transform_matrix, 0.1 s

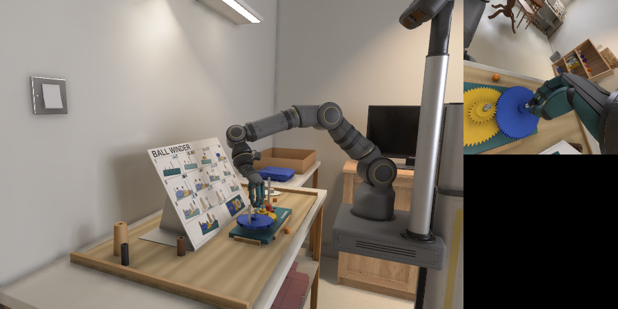R 387 321 109, 0 0 -100, -77 64 0, 12, tips 13 25 105, 20 51 105, 5 48 105. Base. Camera 89 1149 391, 41 -90 -15, -91 -42 1
matrix: -0.638 -0.770 0.003 0.387 -0.770 0.638 -0.002 0.321 0.000 -0.004 -1.000 0.109; gripper: 0.012; thumb: 0.013 0.025 0.105; index: 0.020 0.051 0.105; middle: 0.005 0.048 0.105
base: 0.000 0.000 0.000

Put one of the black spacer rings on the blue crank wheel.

matrix: -0.638 -0.770 0.003 0.388 -0.770 0.638 -0.002 0.320 0.000 -0.004 -1.000 0.105; gripper: 0.000; thumb: 0.014 0.036 0.101; index: 0.019 0.045 0.103; middle: 0.005 0.042 0.102
